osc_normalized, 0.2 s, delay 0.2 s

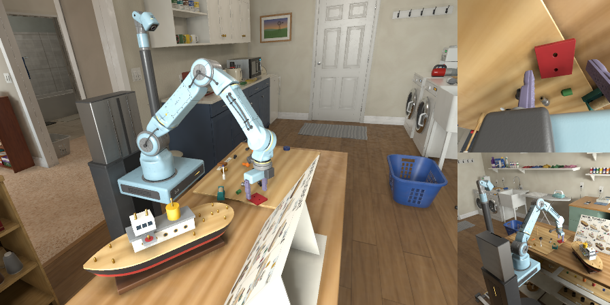R 585 -32 886, 2 1 -100, -46 -89 -1, 71. Base. Camera 840 -836 1390, -40 83 -39, 91 41 -6

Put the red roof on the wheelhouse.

[-0.010, -0.013, -0.065, 0.000, 0.000, 0.000, -0.97, 0.000, 0.000, 0.000]
